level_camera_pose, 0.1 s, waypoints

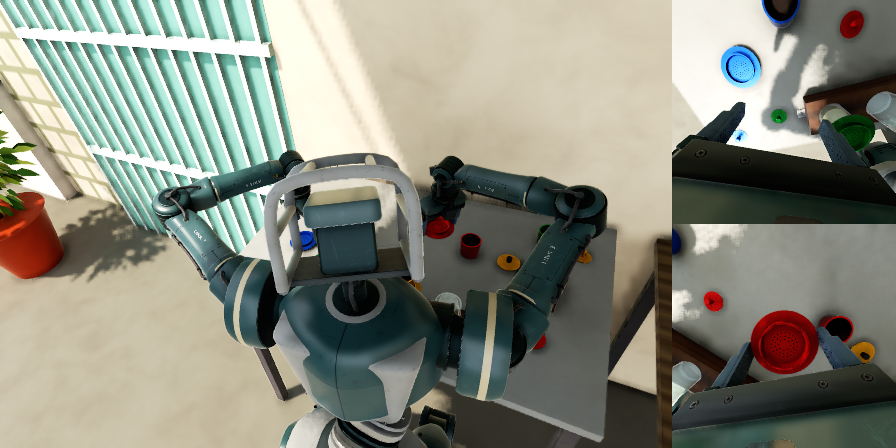R 180 824 857, -6 98 16, 93 0 37, 88. L -186 802 880, -1 100 -1, 58 -1 -82, 103. Base. Camera 964, -9 67 74, 99 13 0
R545706464494598516593500537088 L453700470499600499558499418103 B500500500

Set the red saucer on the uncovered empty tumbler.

R535702457493598516590500543080 L450704476499600499558499419103
